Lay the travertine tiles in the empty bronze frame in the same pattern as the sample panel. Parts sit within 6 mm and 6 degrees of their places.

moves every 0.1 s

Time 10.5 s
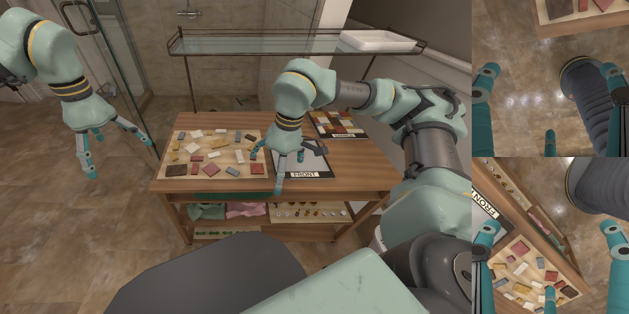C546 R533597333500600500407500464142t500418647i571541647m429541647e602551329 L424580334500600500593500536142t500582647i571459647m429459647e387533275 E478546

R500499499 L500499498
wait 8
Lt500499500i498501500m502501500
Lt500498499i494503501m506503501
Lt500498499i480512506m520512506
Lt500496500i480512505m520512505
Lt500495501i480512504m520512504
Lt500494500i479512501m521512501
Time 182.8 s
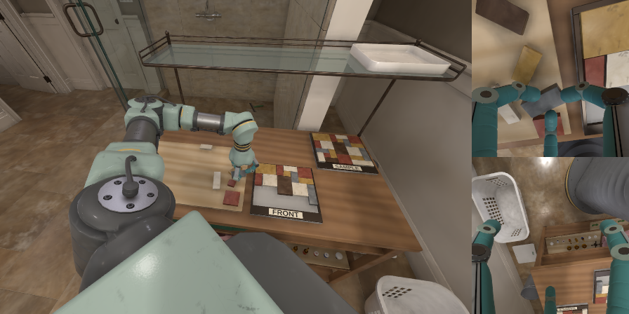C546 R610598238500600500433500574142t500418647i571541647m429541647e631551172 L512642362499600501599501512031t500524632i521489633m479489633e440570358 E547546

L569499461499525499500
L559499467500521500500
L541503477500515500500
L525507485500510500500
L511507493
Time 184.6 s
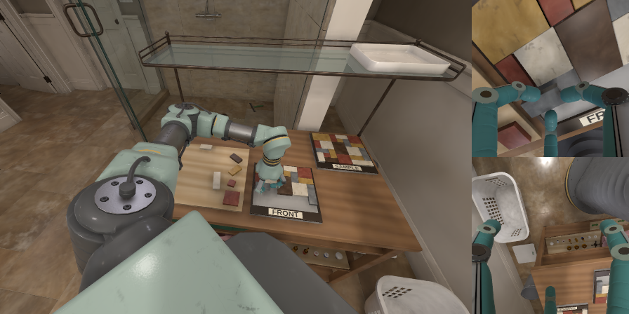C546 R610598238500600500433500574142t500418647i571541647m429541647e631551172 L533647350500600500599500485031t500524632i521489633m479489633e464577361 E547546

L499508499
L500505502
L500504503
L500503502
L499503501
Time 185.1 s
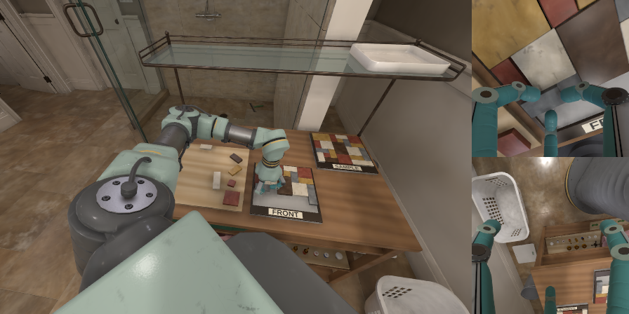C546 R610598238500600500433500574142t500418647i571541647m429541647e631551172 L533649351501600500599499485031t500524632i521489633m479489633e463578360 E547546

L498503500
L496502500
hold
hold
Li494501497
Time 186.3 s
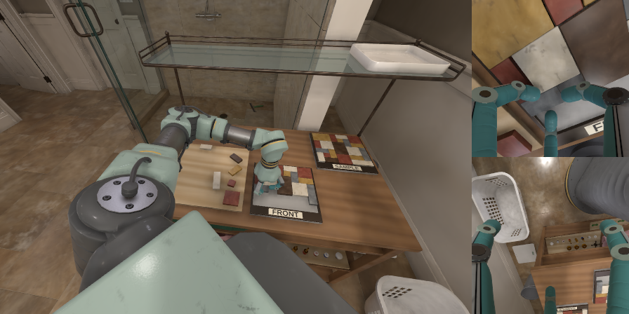C546 R610598238500600500433500574142t500418647i571541647m429541647e631551172 L532650351501600500599499485034t500525632i522489632m477488633e463579360 E547546

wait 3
Li501500500
hold
hold
L499492499
L498486500
L492479502500497500500i500499500
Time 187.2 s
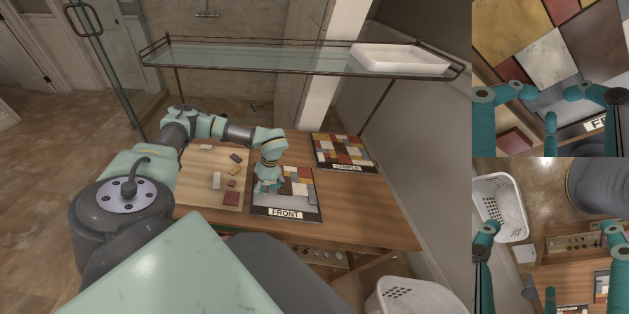C546 R610598238500600500433500574142t500418647i571541647m429541647e631551172 L532648352501600500599499485038t500527632i524488632m476487633e462578360 E547546

L482479505500494500500
L465484511500487500500t500501501m500499500
L448491518500480500500i500499500
L432497523500474500500
L424499526500471500500
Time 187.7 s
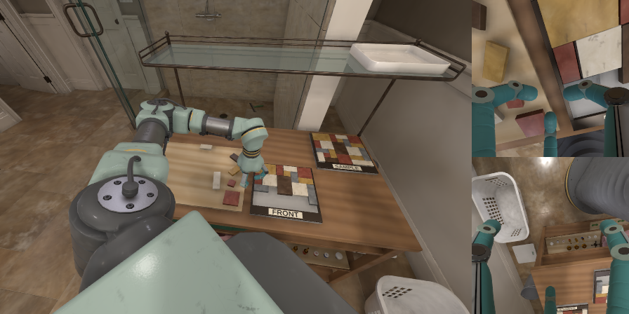C546 R610598238500600500433500574142t500418647i571541647m429541647e631551172 L513643358501600500599499510039t500527633i524487633m476486633e446573359 E547546

L419499527500469500500
L418499528500469500500
L418499528500469501500
L418498528500469501500
L418498528500468500500
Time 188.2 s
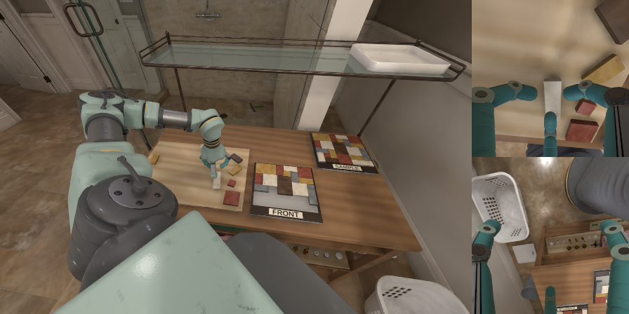C546 R610598238500600500433500574142t500418647i571541647m429541647e631552172 L479643371500600500585500553039t500527633i524486633m476486633e419561349 E547546

L418498528500468500500
L418498528500468500500
L419499528500469500500
L419499528500469500500e480484481
L419499528500469501500
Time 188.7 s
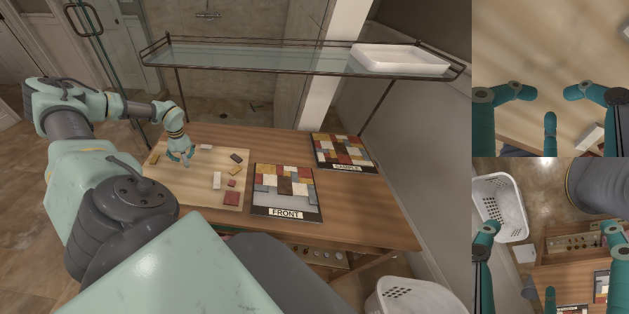C546 R610598238500600500433500574142t500418647i571541647m429541647e631552173 L444643384501600500551500586039t500527633i524486633m476486633e405549338 E547546

L418498527500469501500
L419498527501469501500
L426498524501472501500
L438498521501476500500
L457502514500483500500
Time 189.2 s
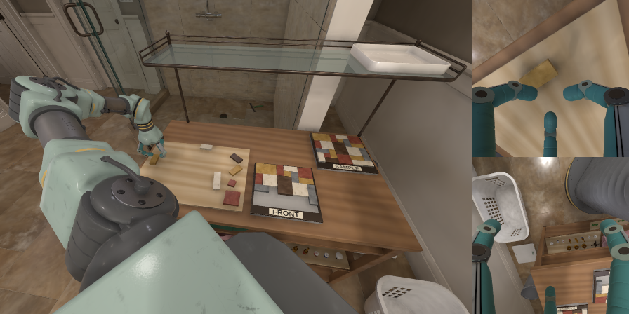C546 R610597238500600500433500574142t500418647i571541647m429541647e632552173 L413643395501600500512500599039t500527633i524486633m476486633e403548335 E547546

L473505508500490500500
L488505503501495501500
hold
L499499499
hold
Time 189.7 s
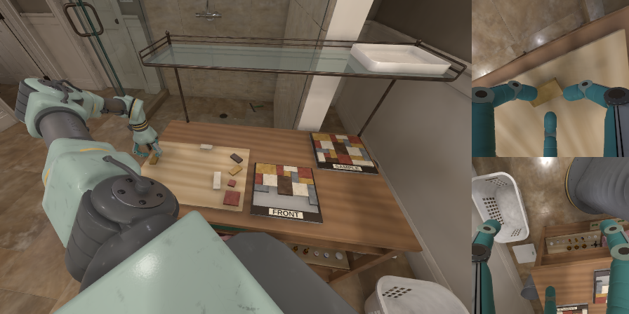C546 R610598238500600500433500574142t500418647i571541647m429541647e632552172 L408645397500600500505500600039t500527633i524486633m476486633e404549336 E547546

L500498499
hold
hold
L501499499
L502499498
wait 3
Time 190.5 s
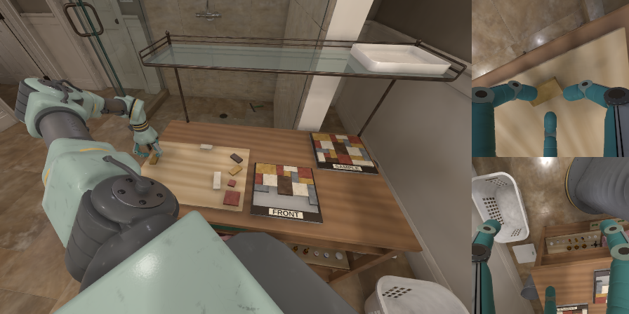C546 R610598238500600500433500574142t500418647i571541647m429541647e632552172 L409645397500600501505500600039t500527633i524486633m476486633e404549336 E547546

L500505499500501500500
L499512499
L500515499
L499513499
hold
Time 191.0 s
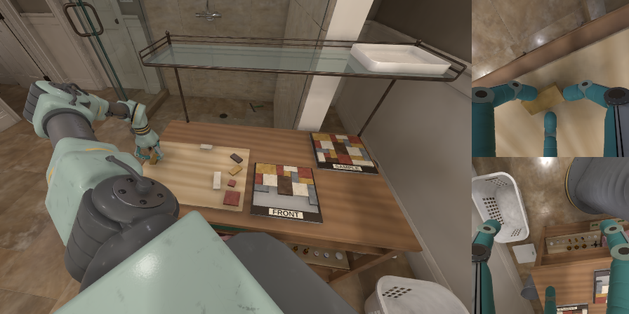C546 R610598238500600500433500574142t500418647i571541647m429541647e632552172 L409650397500600500506500600039t500527633i524486633m476486633e405551338 E547546

L500502499
hold
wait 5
Lt500495500i496502500m505503500
hold
Lt500495500i496502500m505503500
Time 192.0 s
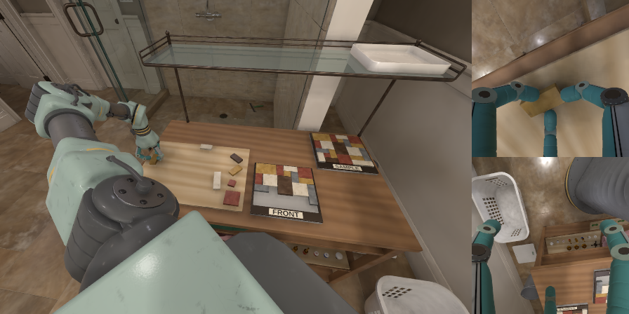C546 R610598238500600500433500574142t500418647i571541647m429541647e632552172 L409651397500600500506500600031t500523633i521488633m480488633e406552338 E547546

L499498499t500497500i496502500
Lt500501499i497501499m503502498
Lt500499498i494503497m506503496
Li494503496m507503495
Lt500498498m507502496
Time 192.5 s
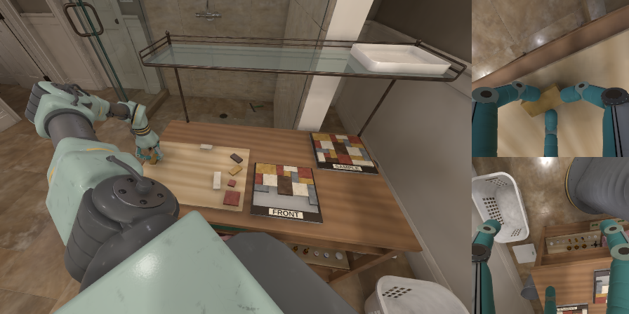C546 R610598238500600500433500574142t500418647i571541647m429541647e632552172 L408651397500600500506500600031t500523632i521489633m480490633e406552338 E547546

hold
hold
L500492499m506502497
L501485498500501500500
L507478496500502500500
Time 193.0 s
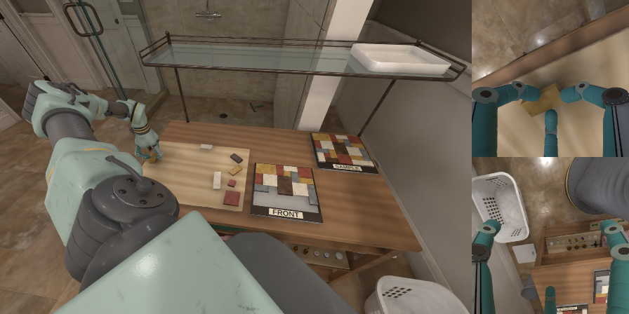C546 R610598238500600500433500574142t500418647i571541647m429541647e632552172 L409648397500600500507500600031t500523632i521489633m480490633e405551337 E547546

L517476493500505499500t500498499
L533480487500510499500
L549486481500515500500e495494495
L564492476500519500500e498499498
L573496473500521500500
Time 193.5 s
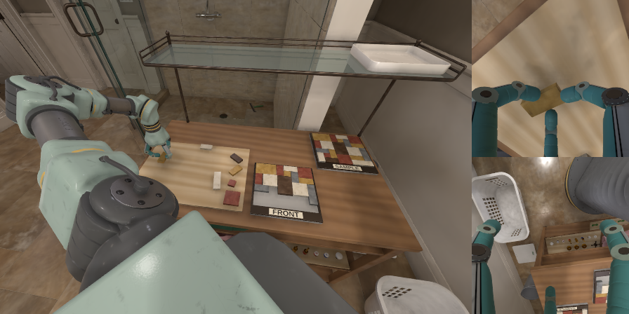C546 R610598238500600500433500574142t500418647i571541647m429541647e632552173 L426642390500600500525500597031t500523632i521489633m480490633e402547334 E547546

L577498471500523500500
L579498470500523500500
L579498470500523500500
L578498470500523499500
L578498470499523499500
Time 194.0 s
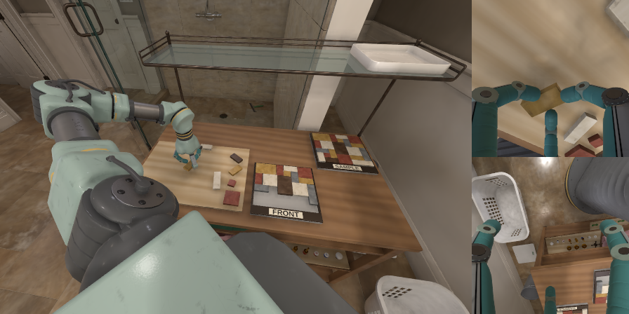C546 R610597238500600500433500574142t500418647i571541647m429541647e631551173 L460642378500600501556500583031t500523632i521489633m480490633e407551340 E547546

L578498470499524499500
L579498471500523500500
L578498471500523500500
L578498471500523500500t500498500e554531530
L578498471500524499500e560530528
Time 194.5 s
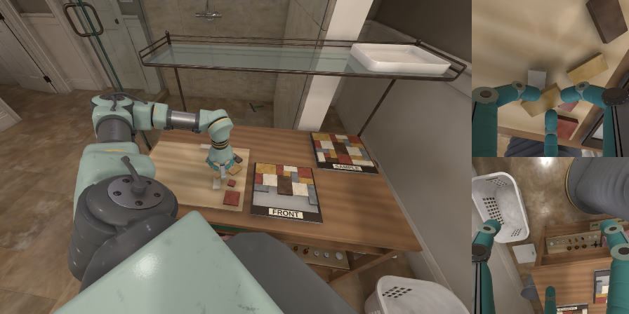C546 R610597238500600500433500574142t500418647i571541647m429541647e631551173 L493642365500600500581500559031t500523632i521489633m480490633e423564351 E547546

L578498470500524499500e567527526
L578499470500523499500e573524523
L578499470500523500500e577521519
L578498471500523500500
L578498471500524500500i493502496
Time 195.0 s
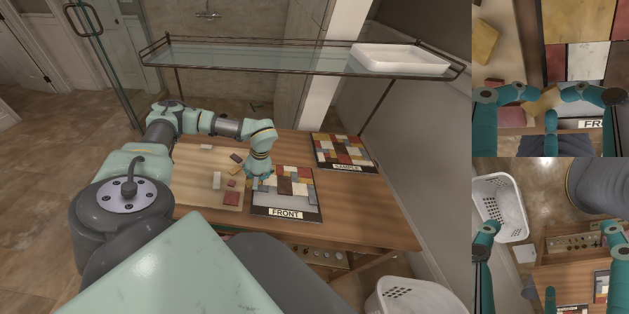C546 R610598238500600500433500574142t500418647i571541647m429541647e631551172 L526642353500600500596500528031t500523632i521489633m480490633e453574360 E547546

L578498471501523499500
L578498471501523499500
L576498471500523499500
L569498474500521500500
L559499478500518499500
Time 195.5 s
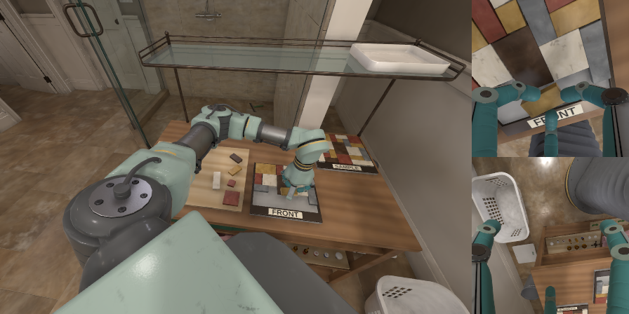C546 R610598238500600500433500574142t500418647i571541647m429541647e631551172 L558642341500600500600500494031t500524633i521489633m480490633e487577359 E547546

L541503484500512499500
L524507490500508499500
L510507495
hold
hold
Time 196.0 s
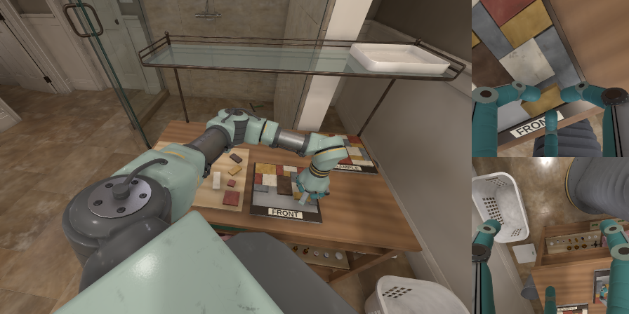C546 R610598238500600500433500574142t500418647i571541647m429541647e631551172 L567644337500600500599500485031t500524633i521489633m480490633e499578355 E547546

hold
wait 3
L498499501
L497499501
hold
hold
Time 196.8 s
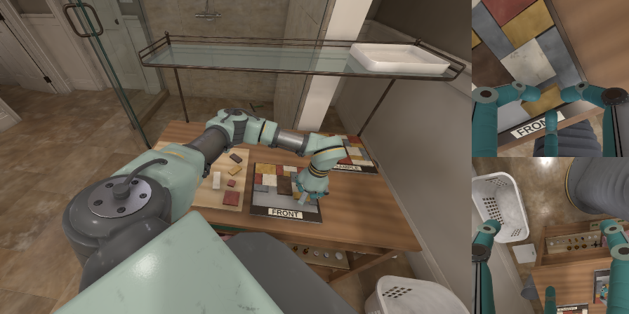C546 R610598238500600500433500574142t500418647i571541647m429541647e631551172 L567645338501600500599499485031t500524633i521489633m480490633e499578355 E547546

hold
L499503499500501500500
L499507498500502500500
L499510498
L500508499
L501505501m506501497
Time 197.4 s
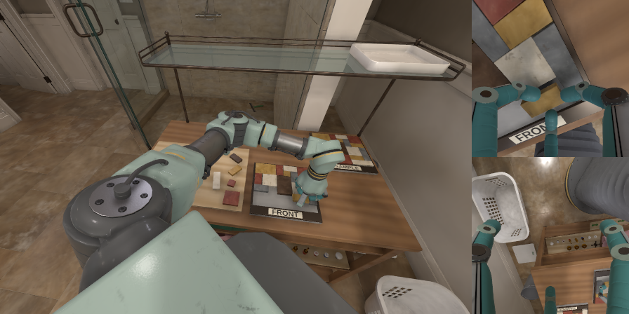C546 R610598238500600500433500574142t500418647i571541647m429541647e631551172 L567648337500600500599499483031t500524633i521489633m480490633e499579355 E547546

L502503501
L502503501
L501505500
hold
hold
